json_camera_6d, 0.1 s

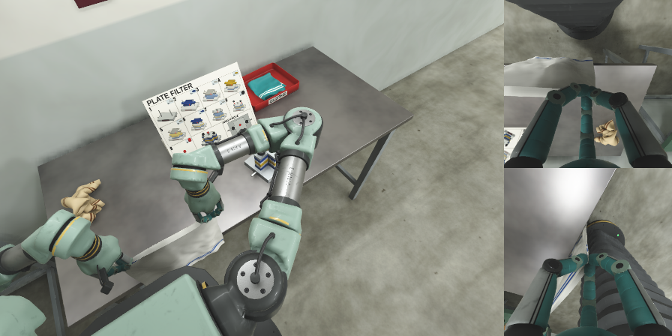R -126 137 776, 5 58 81, 54 67 -51, 0, tips 0 -8 146, 6 5 146, -4 6 146. L -354 264 702, 5 57 82, -46 74 -49, 0, tips 0 5 147, 8 0 145, -7 -7 146. Base. Camera 913, -5 -57 -82
{"right": {"position": [-0.126, 0.137, 0.776], "rotation": [0.843, -0.464, 0.273, 0.536, 0.671, -0.512], "gripper": 0.000, "thumb": [0.000, -0.008, 0.146], "index": [0.006, 0.005, 0.146], "middle": [-0.004, 0.006, 0.146]}, "left": {"position": [-0.354, 0.264, 0.702], "rotation": [0.887, 0.350, -0.301, -0.459, 0.741, -0.489], "gripper": 0.000, "thumb": [0.000, 0.005, 0.147], "index": [0.008, 0.000, 0.145], "middle": [-0.007, -0.007, 0.146]}, "base": [0.000, 0.000, 0.000]}

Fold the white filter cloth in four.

{"right": {"position": [-0.134, 0.144, 0.813], "rotation": [0.843, -0.464, 0.273, 0.536, 0.674, -0.509], "gripper": 0.045, "thumb": [0.000, 0.022, 0.123], "index": [-0.030, -0.017, 0.109], "middle": [0.030, -0.017, 0.109]}, "left": {"position": [-0.363, 0.271, 0.738], "rotation": [0.887, 0.352, -0.299, -0.459, 0.743, -0.487], "gripper": 0.046, "thumb": [0.000, -0.028, 0.122], "index": [-0.029, 0.016, 0.111], "middle": [0.028, 0.016, 0.111]}, "base": [0.000, 0.000, 0.000]}
